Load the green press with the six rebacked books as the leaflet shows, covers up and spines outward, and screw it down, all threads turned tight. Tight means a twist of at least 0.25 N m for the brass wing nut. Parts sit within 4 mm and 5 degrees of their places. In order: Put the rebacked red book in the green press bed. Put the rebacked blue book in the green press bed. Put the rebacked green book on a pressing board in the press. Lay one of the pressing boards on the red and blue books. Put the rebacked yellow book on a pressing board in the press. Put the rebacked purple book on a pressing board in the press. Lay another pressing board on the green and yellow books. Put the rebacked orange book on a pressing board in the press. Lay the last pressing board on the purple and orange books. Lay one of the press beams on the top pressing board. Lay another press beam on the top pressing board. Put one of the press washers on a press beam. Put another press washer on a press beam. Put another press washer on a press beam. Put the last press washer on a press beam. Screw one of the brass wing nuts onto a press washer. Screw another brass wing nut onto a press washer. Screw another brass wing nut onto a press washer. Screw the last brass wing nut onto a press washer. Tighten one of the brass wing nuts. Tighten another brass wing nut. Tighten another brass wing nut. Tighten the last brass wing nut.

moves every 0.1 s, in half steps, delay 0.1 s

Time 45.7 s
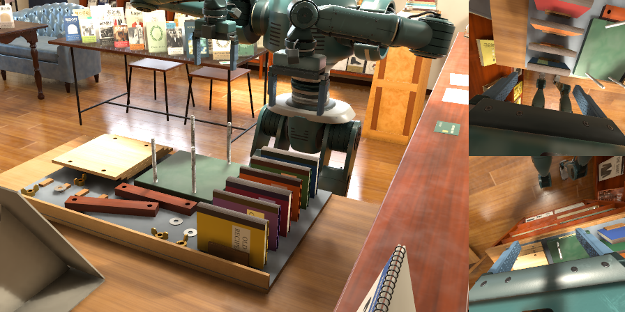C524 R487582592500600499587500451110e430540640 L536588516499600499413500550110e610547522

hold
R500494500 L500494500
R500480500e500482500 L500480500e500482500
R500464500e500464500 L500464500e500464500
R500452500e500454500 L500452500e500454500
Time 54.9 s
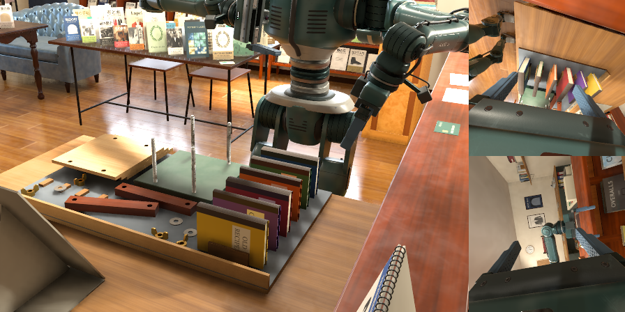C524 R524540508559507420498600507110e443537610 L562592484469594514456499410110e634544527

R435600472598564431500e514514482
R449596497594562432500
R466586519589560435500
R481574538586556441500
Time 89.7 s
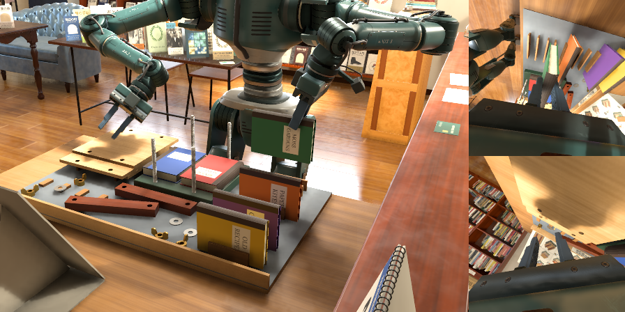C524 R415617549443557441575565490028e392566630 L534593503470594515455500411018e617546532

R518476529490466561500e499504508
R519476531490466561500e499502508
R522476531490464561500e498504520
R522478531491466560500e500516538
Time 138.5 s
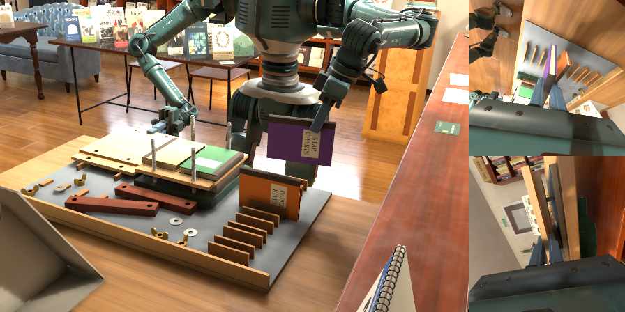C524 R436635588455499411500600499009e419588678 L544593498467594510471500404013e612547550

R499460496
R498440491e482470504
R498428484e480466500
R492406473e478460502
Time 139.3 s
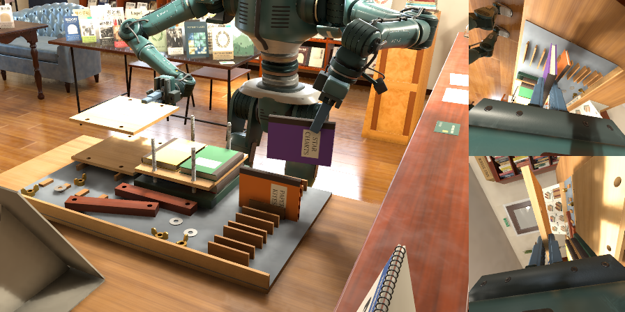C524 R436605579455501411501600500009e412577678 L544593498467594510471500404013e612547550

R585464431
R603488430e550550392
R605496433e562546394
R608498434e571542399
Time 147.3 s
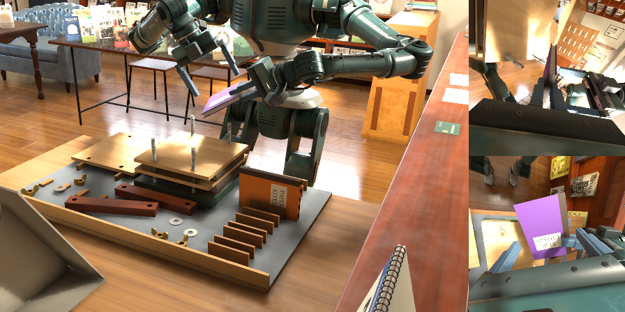C524 R489582545550586494586449491110e432568611 L498588537423547543451413507013e609564544

B553501505
L500498500 B543501504
B528501502
B512500501
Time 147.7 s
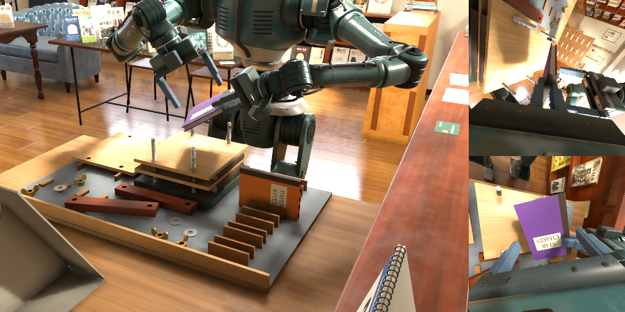C524 R479583525551586495586449492110e422568590 L488588516423547543451413506013e599565526

hold
hold
R500500500500502500500
hold
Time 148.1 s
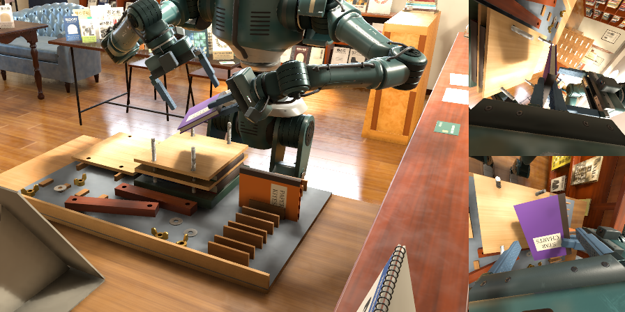C524 R478582523551586495586449493110e421568587 L487588514422547542451413506013e598565523

hold
hold
R510518500
R520536497500502503500
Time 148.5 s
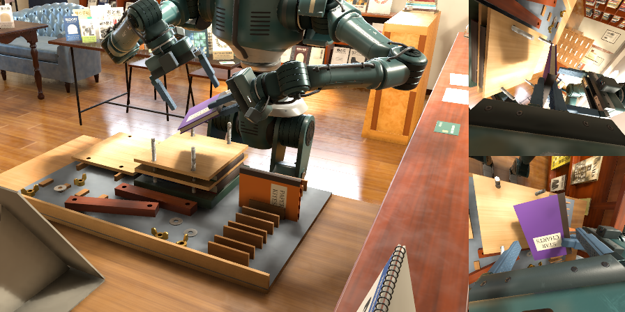C524 R478582522551586495586449492110e421568587 L487588514422547542451413506013e598565523

R526544497
R524540499
R514526499
hold
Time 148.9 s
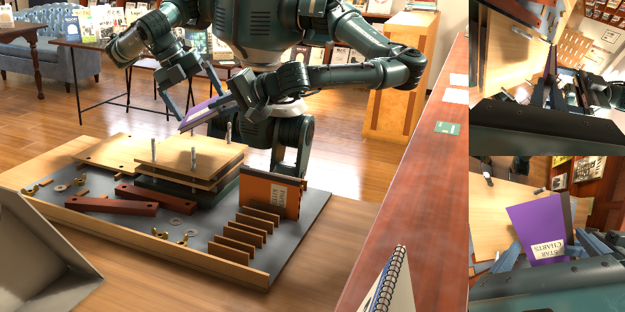C524 R483590522549587494586450491110e423572587 L487588514422547542451413506013e598565523

hold
R500500500500500500460
R500500500500500500460
R500500500500500500460
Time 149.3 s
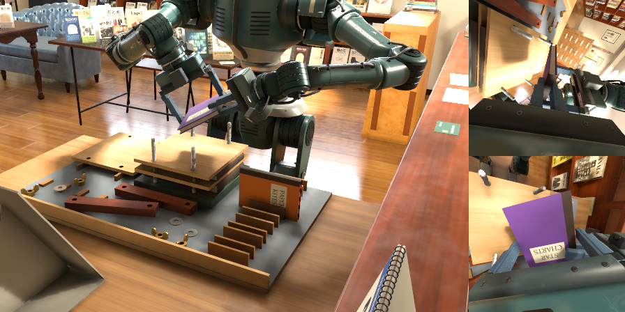C524 R483592521550587494586450491106e423572587 L487588514422547542451413506013e598565523

R500500500500500500490
R500500500500500500490
R500500500500500500490
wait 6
R500500503
hold
hold
hold
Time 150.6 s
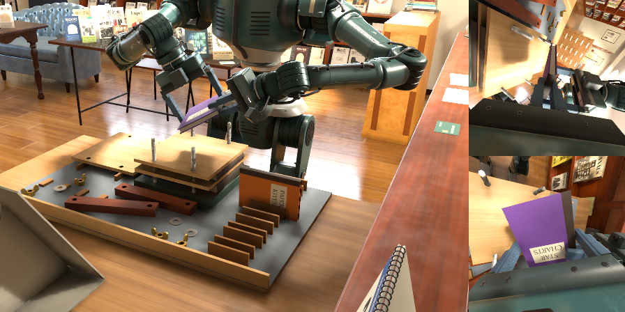C524 R483592522550587494586450491104e423573587 L487588514422547543451413506013e598565523

L502500499500500500527
hold
hold
L500500500
hold
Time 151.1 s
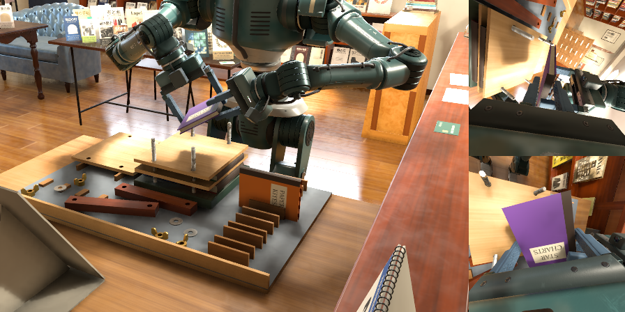C524 R483592522550587494586450491104e423573587 L487588514422547543451413506033e598564523

hold
L509494495
L529482485
L551480471503492495493
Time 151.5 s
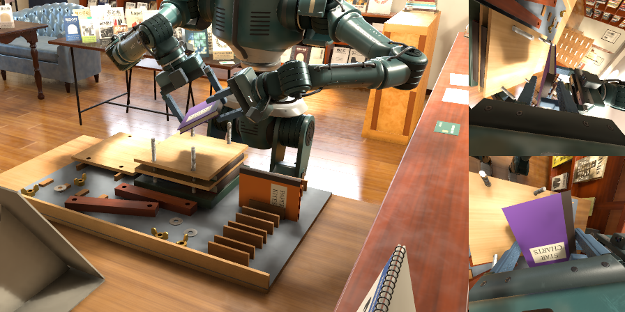C524 R483592522550587494586450491104e423573587 L489587513422547543451413506040e598564523

L565492460509480483500
R503500500502504506500 L565512457517466469500
R506504501504510515500 L555532460520458461500
R511508501508518527500 L547544466524452456500
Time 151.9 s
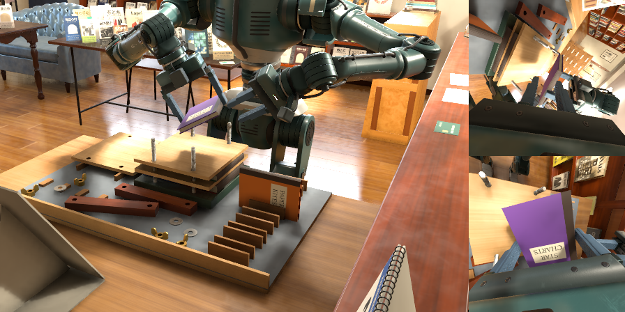C524 R483592522547588494587453489104e423572587 L501587505423555533439422489033e606559527

R516512500512528541500 L547548466524450456500
R518516501514534550500 L547546466524450456500
R520518502515536552500 L548546467524450456500
R515538503513530543500e547458466 L549546469524450456500
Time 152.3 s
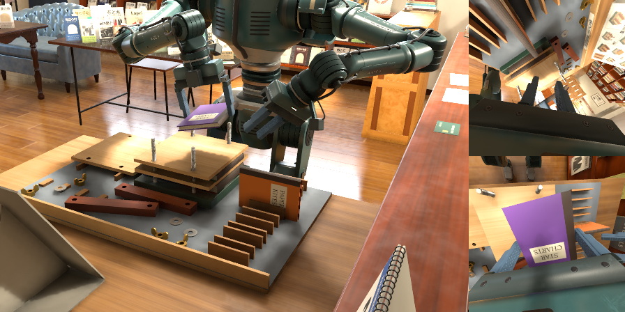C524 R487595522517598495593482467104e429566581 L511597498435573519428449453033e610555529

R507570502507518525500e526488485 L549546469524450456500
R501582502503506510500e510516500 L551546471524450456500
R501568502e505530506 L547544473524452456500e481492485
R500538500500500500500 L543536477520458461500
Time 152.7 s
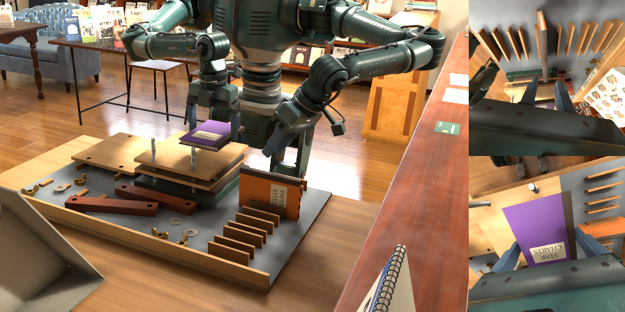C524 R488609522500600500590500456104e436564577 L522607491455588514440482422033e609554527

R500516500 L532526483513470472500
L518516491509482483500
L508506497504492492500
hold
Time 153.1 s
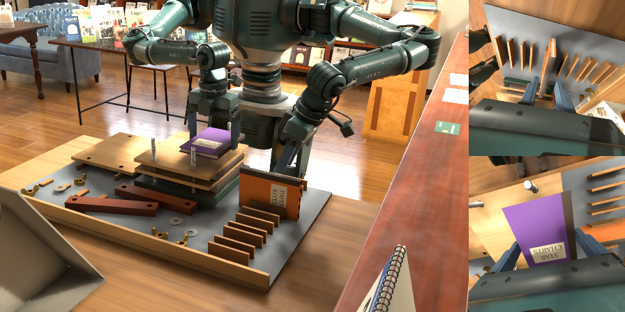C524 R488613522500600499589500455104e437566577 L527612488469594515455500411033e605553525

hold
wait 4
L501500502
hold
hold
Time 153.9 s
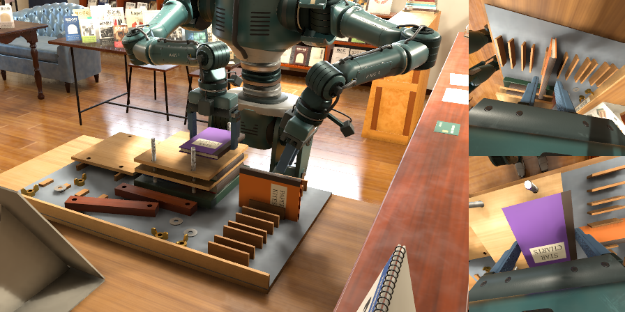C524 R488613522500600500590500455104e437566577 L528612488469594515455499411033e605553525

hold
R500508500 L500524503
R500518500 L501546504
R500524500 L500556503
R499524498497502500500 L500548500
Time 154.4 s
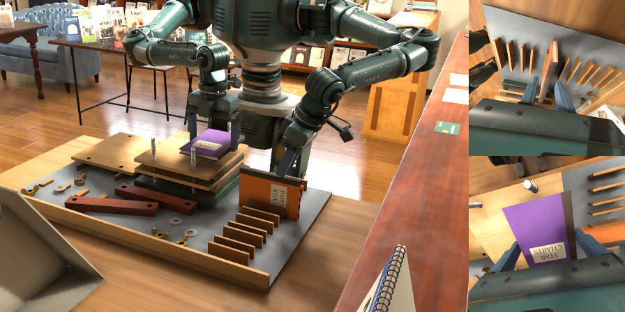C524 R488614522500600500589500455104e437567578 L528616489469594515455500411033e605555525

R500524500 L500530500
R498520501
R500512500
L500500500
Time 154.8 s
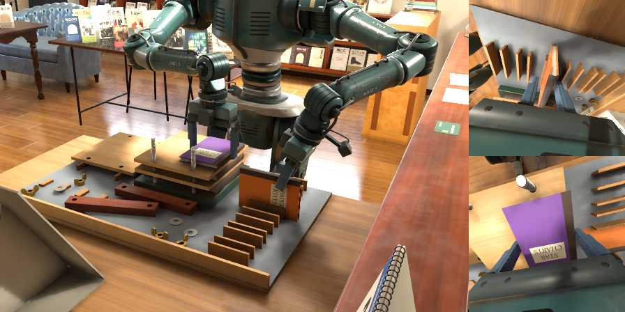C524 R488619522500600499589499455104e437570579 L528623489469594515455500411033e604557525

hold
R500500500499500498510 L500500500500500500467
hold
R500500500
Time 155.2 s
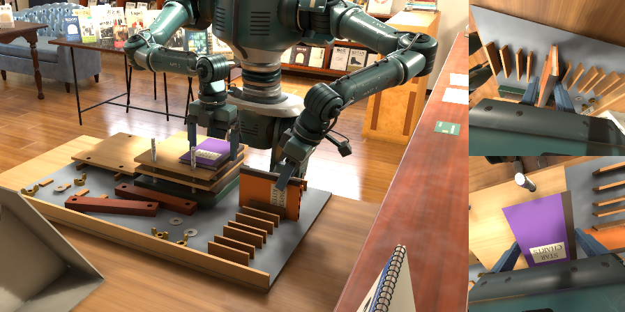C524 R488620522501600499589499455110e437570579 L528623489469594515455499411027e604557525

hold
hold
hold
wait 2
R500476500 L500476500498502501500
